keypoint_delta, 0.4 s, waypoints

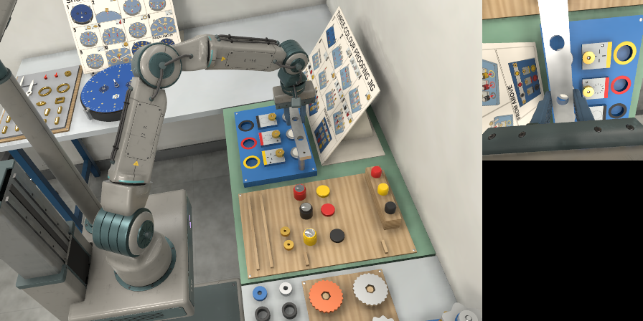R 29 917 929, -1 100 0, -99 -1 -11, 32. Base. Camera 1037, -11 75 65, 99 14 0

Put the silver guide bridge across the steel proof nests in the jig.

R492511530491500501511500503 B500500500
